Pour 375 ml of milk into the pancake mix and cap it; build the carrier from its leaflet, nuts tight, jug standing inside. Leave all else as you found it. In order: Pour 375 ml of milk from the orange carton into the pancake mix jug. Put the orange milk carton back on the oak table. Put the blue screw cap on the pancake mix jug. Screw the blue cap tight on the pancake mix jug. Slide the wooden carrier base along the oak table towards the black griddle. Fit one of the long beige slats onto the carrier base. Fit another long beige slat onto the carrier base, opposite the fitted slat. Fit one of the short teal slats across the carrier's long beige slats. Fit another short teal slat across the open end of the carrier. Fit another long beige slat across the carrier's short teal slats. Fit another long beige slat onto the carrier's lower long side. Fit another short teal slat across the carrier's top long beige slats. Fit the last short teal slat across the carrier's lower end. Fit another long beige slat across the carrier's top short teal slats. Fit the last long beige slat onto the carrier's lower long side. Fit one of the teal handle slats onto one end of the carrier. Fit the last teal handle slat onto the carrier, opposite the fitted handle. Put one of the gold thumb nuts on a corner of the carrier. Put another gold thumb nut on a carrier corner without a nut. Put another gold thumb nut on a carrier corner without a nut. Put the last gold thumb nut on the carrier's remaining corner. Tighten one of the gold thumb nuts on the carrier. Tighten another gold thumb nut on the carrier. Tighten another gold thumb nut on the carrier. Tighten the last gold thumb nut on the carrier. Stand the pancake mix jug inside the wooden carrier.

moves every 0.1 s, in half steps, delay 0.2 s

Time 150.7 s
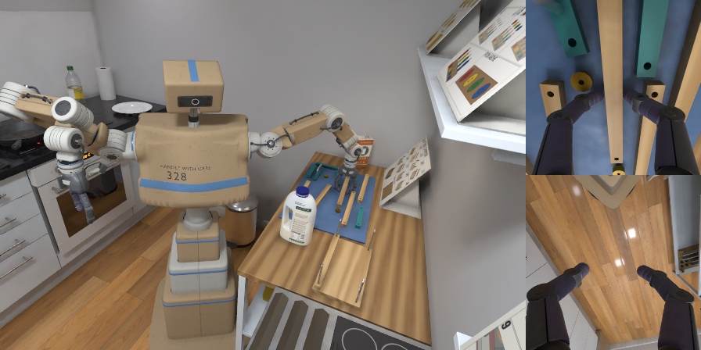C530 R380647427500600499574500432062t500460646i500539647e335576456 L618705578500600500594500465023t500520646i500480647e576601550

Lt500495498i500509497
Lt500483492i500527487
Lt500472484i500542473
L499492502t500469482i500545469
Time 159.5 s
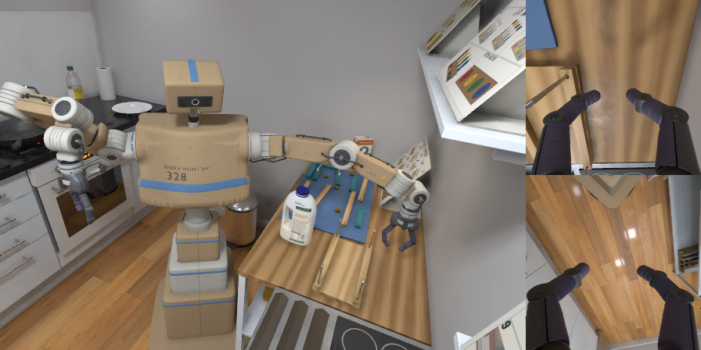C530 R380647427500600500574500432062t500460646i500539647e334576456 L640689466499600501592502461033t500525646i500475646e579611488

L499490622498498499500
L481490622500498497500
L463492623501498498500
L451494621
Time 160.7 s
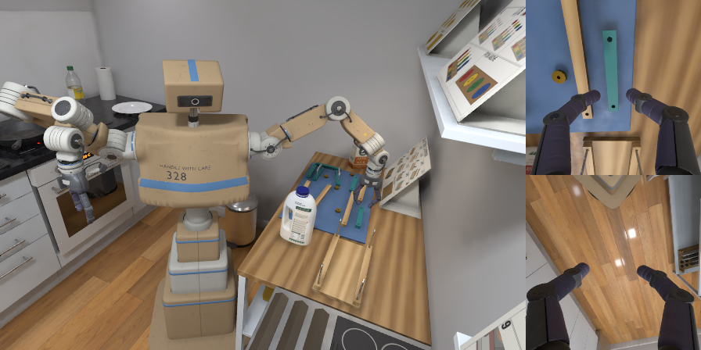C530 R380647427500600500574500432062t500460646i500539647e335576456 L626687526500600500593500464033t500525646i500475646e575585533

L499500502
L497528503
L496558505
L497568503
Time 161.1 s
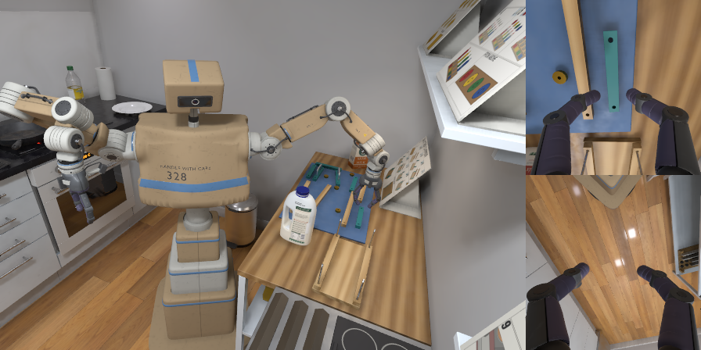C530 R380647427500600500574500432062t500460646i500539647e335576456 L626688526500600500593500464033t500525646i500475646e576585533

L497562503
L499542502
L497526500
L497510500
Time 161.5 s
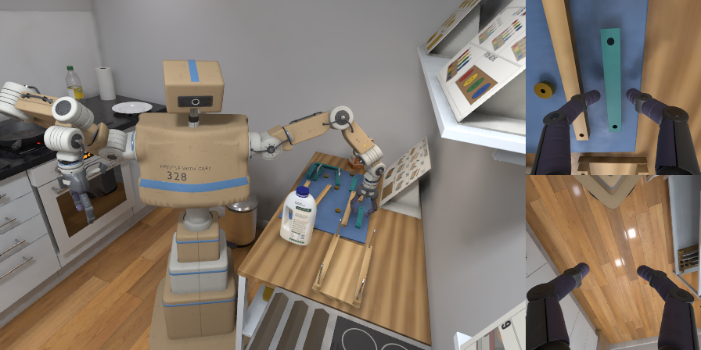C530 R380647427500600499574500432062t500460646i500539647e335576456 L626702526499600500593501464033t500525646i500475646e580594533

L497502503
hold
L499496502
Lt500495500i500505500
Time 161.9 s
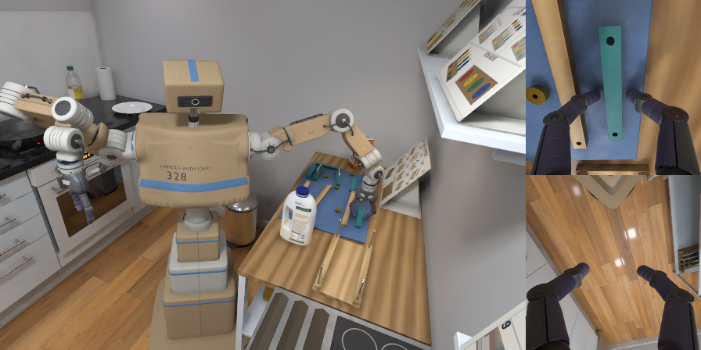C530 R380647427500600499574500432062t500460646i500539647e334576456 L626705526500600500593500464033t500525646i500475646e581597533

hold
hold
Lt500495500i500505500
Li500505500
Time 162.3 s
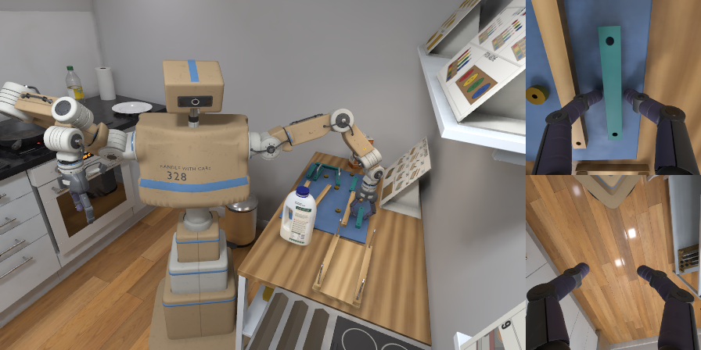C530 R380647427500600499574500432062t500460646i500539647e335576456 L626705526500600500593500464025t500521646i500479646e581597533

Lt500495500
Lt500495498i500508497
Lt500482492i500526487
Lt500471484i500541474
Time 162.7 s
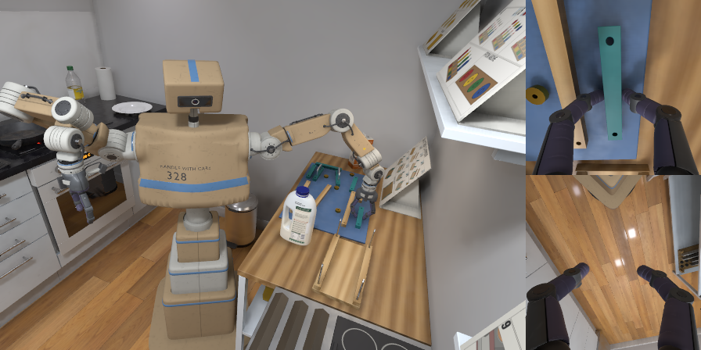C530 R380647427500600499574500432062t500460646i500539647e335576456 L626705526500600500593500464019t500517646i500482647e581596533

Lt500468481i500545469
L499492502
L499472502500498500500
L497448500500494500500
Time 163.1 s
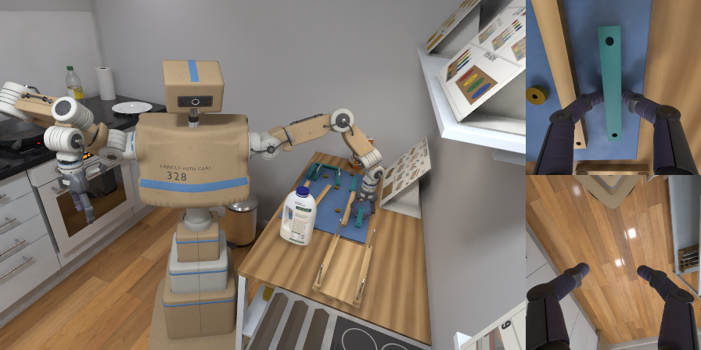C530 R380647427500600499574500432062t500460646i500539647e335576456 L626705526500600500593500464015t500515645i500484645e581596533

L492432494500474500500
L489428485500454500500
L485434472500442500500
L479444459499442502500
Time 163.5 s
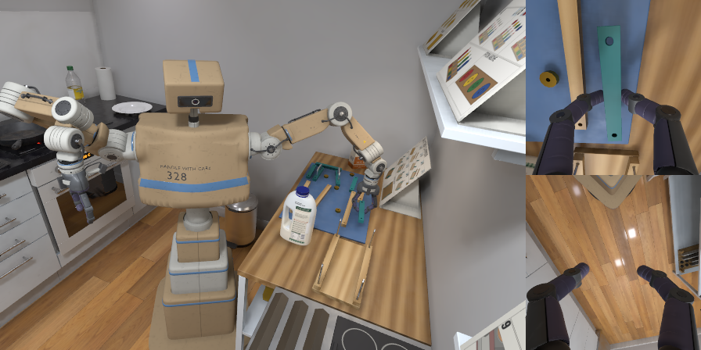C530 R380647427500600499574500432062t500460646i500539647e334576456 L625694525500600500597500477015t500515645i500484645e578591534

L476452448499442502500
L474456444500442500500
L472460443500440500500
L471464442499440502500
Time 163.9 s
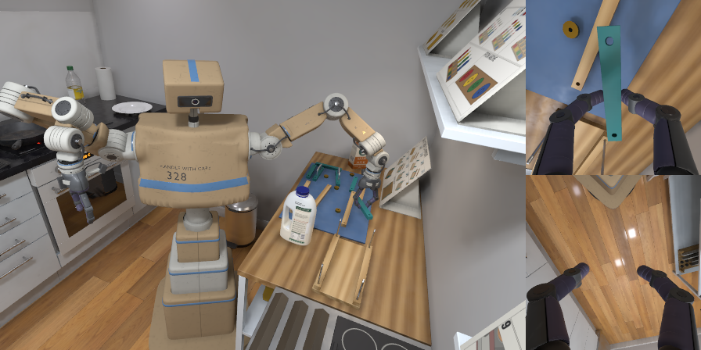C530 R380647427500600499574500432062t500460646i500539647e335576456 L621683516500600500598500518015t500515645i500484645e574584534

L471466442499442502500
L472468440499442502500
L470470439499440502500
L469474437499440502500
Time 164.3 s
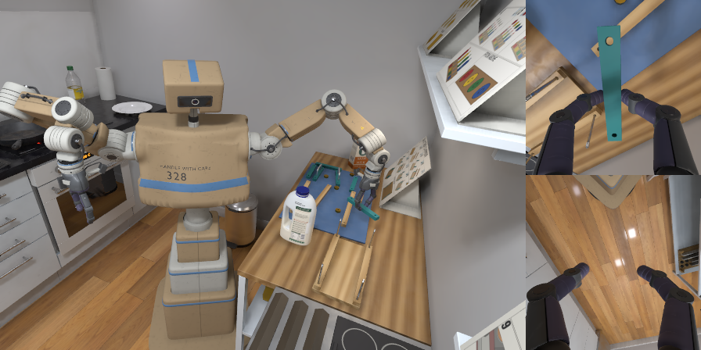C530 R380647427500600499574500432062t500460646i500539647e335576456 L616676503501600500582500557015t500515645i500484645e573582533

L469476437500440500500
L471478442500444500500
L480486462499464502500
L490492487
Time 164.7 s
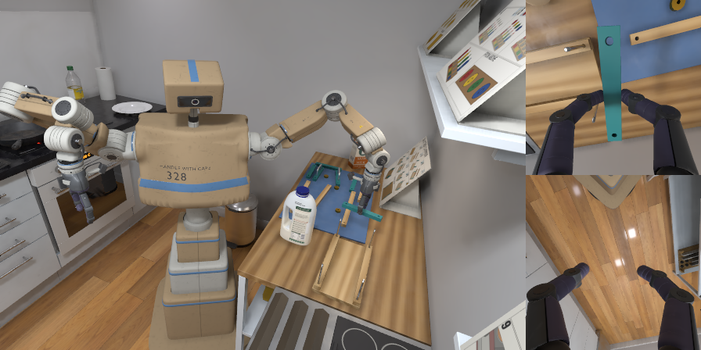C530 R380647427500600499574500432062t500460646i500539647e335576456 L610672490501600500551499586015t500515645i500483645e574581529

hold
hold
L493504489
L486512476
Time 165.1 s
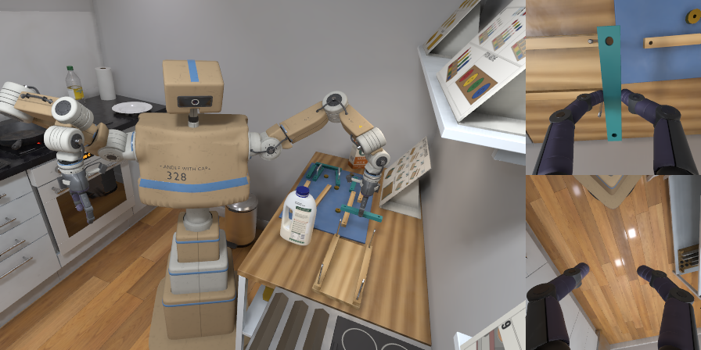C530 R380647427500600499574500432062t500460646i500539647e335576456 L609670487500600500541500591015t500515645i500483645e574582527

L483516470
L483514473
L489514485
L495514496
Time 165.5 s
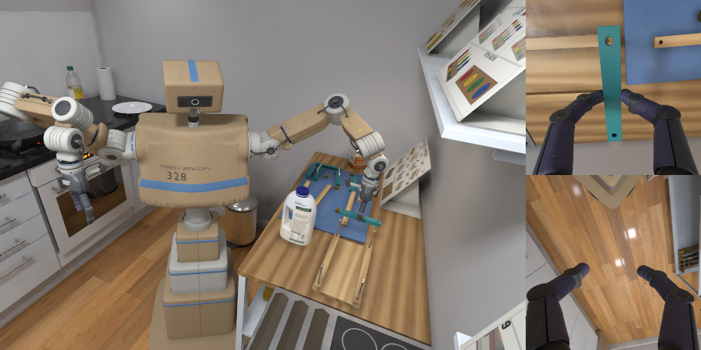C530 R380647427500600500574500432062t500460646i500539647e335576456 L607674482500600500541500591015t500515645i500483645e575583525

L496514502
L497512503
L499506502
hold
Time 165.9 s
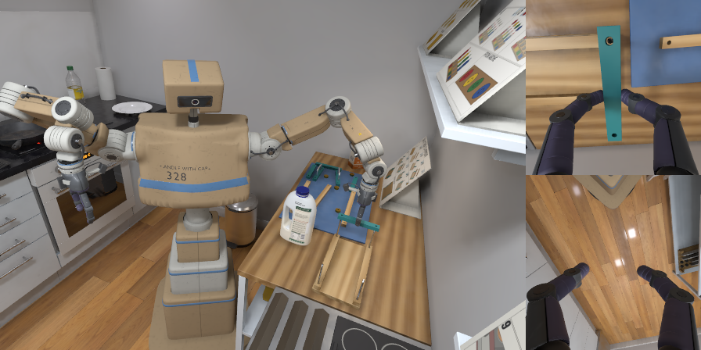C530 R380647427500600499574500432062t500460646i500539647e335576456 L606677480500600500541500591015t500515645i500483645e577585523

hold
hold
hold
L497508503
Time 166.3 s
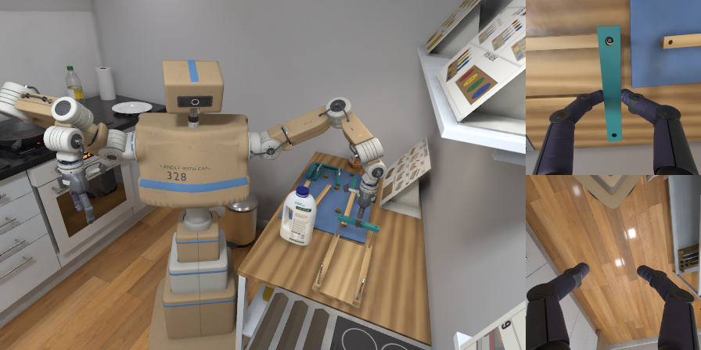C530 R380647427500600499574500432062t500460646i500539647e335576456 L606678480500600500541500591015t500515645i500483645e577586523

L496516502
L496512502e502502491
L499502502500500500500
hold
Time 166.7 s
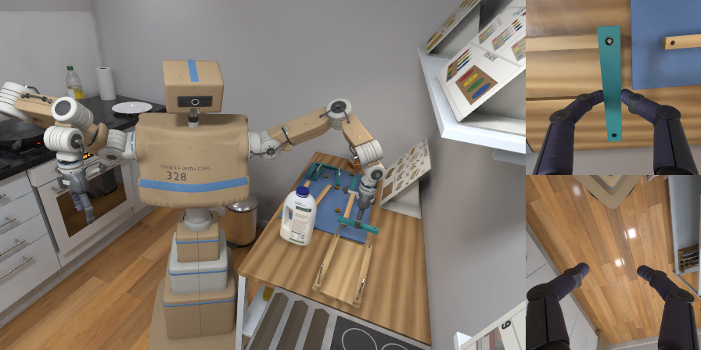C530 R380647427500600499574500432062t500460646i500539647e334576456 L606680480500600500541500591015t500515645i500483645e578587523

hold
L497520503
L497542503
L497556503
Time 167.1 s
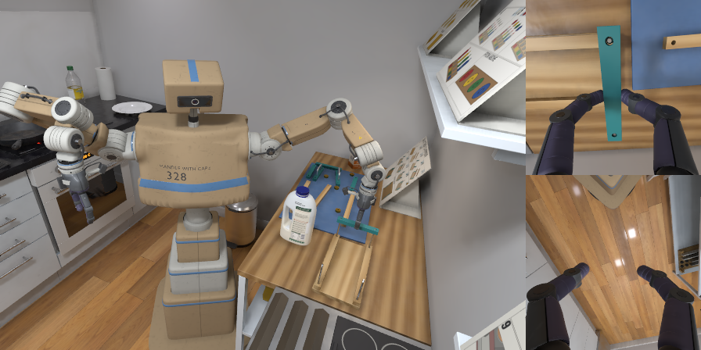C530 R380647427500600500574500432062t500460646i500539647e334576456 L606681480500600500541500591015t500515645i500483645e578587523

L499554502
L497552500
L496548502
L497532503
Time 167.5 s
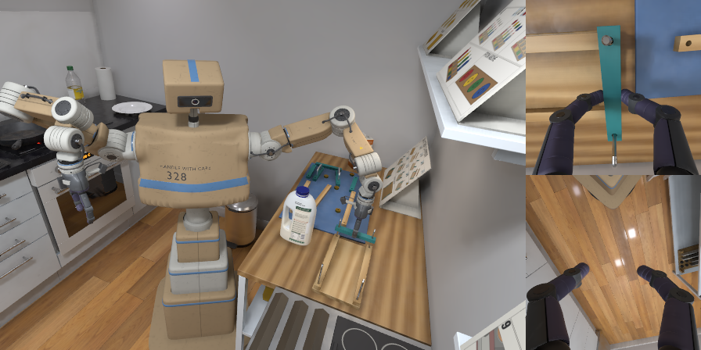C530 R380647427500600499574500432062t500460646i500539647e334576456 L606693480499600500541500591015t500515645i500483645e581593522

L499516502
hold
hold
hold
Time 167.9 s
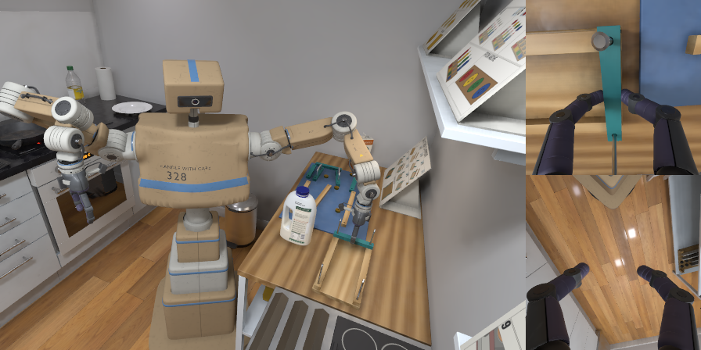C530 R380647427500600499574500432062t500460646i500539647e334576456 L606700480499600500541500591015t500515645i500484645e583598521

Lt500476488i500536480
Lt500492497i500514495
Lt500501500i500499500
Lt500503500i500497500
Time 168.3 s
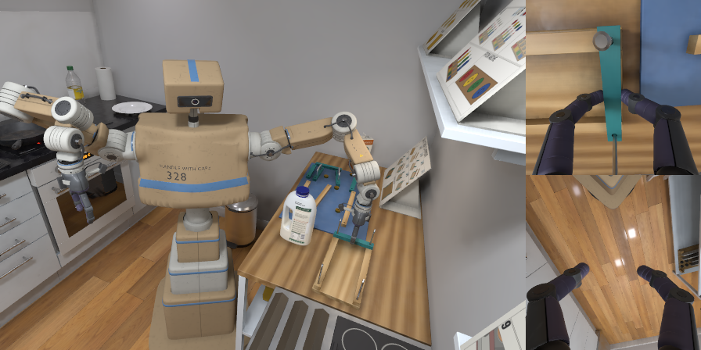C530 R380647427500600499574500432062t500460646i500539647e334576456 L606699480500600500541500591015t500515645i500483646e583598521

L497496503t500504500i500495500
Lt500507500i500494500
Lt500507501
L499492502
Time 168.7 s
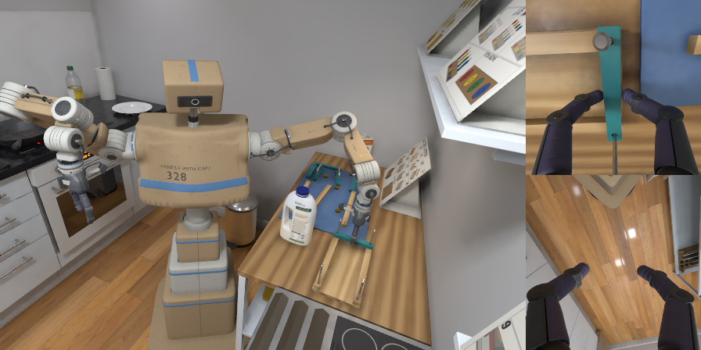C530 R380647427500600500574500432062t500460646i500539647e334576456 L606699480500600500541500591023t500519645i500479646e583598521

L499468502i500499501
L499440502
L496426502
L496430502
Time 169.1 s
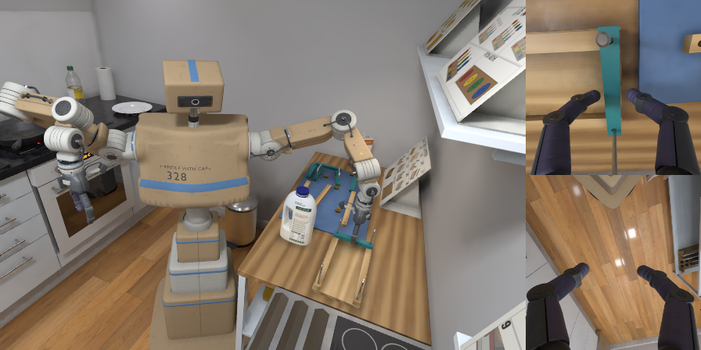C530 R380647427500600500574500432062t500460646i500539647e334576456 L606695480500600500541500591033t500525646i500475646e583597521

L497452503
hold
hold
hold
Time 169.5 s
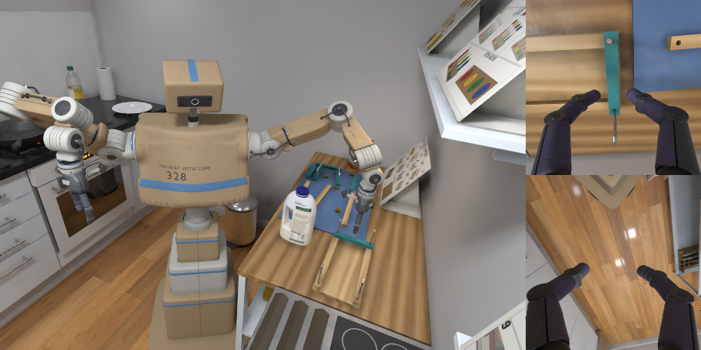C530 R380647427500600500574500432062t500460646i500539647e334576456 L606684480500600500541500591033t500525646i500476647e579589523

B500500501
B500500506
B500500516
B500500528
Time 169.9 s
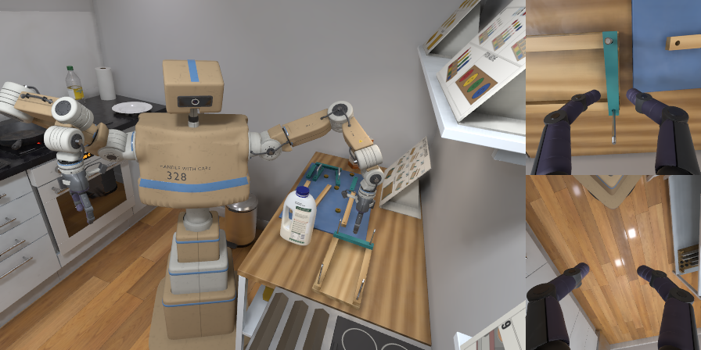C530 R381647427500600500574500433062t500460646i500539647e335576456 L606684481500600500541500591033t500525646i500476647e579589523

B500500540
B500500550
B500500559
B500501567
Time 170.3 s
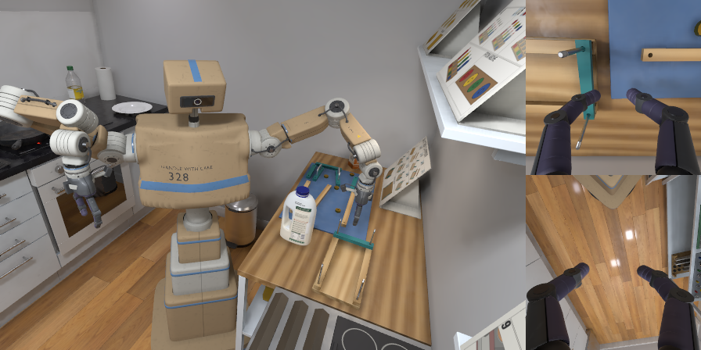C530 R389647421500600500580500440062t500460646i500539647e339576448 L608684496500600500532500595033t500525646i500476647e578589533

B500501575
B500500580
B500500582
B499500582
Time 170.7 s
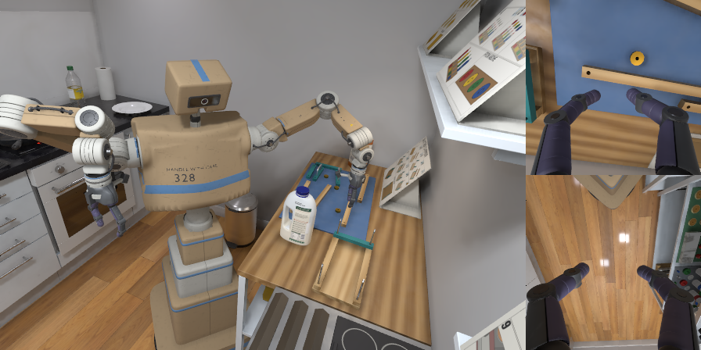C530 R408647412500600500590500457062t500460646i500539647e353576430 L609684528500600500513500599033t500525646i500476647e572589558

B499501582
B500501578
L497496500 B500500572
B500500567
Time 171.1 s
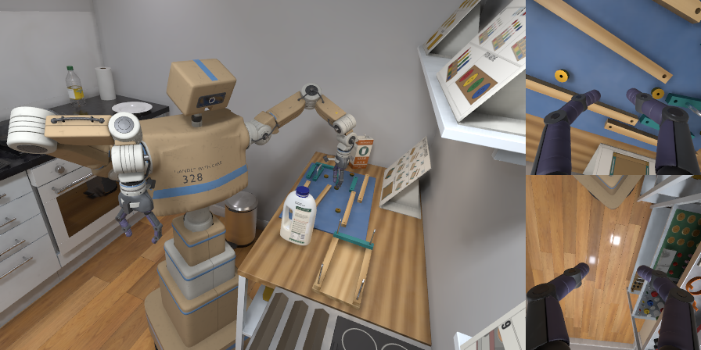C530 R432647407500600500598500479062t500460646i500539647e375576411 L600684567500600499490501599033t500525646i500476647e558589587

L496494499500500500500 B500500559
B500500551
B500500540
B500500527
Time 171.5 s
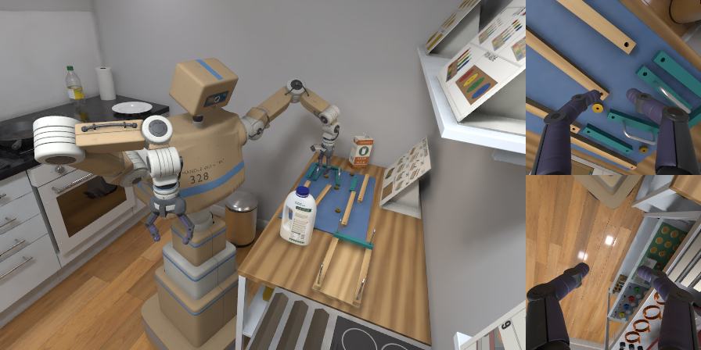C530 R452647406500600500600500497062t500460646i500539647e396576400 L588684594500600499472501596033t500525646i500476647e542589607

B500500515
hold
hold
hold
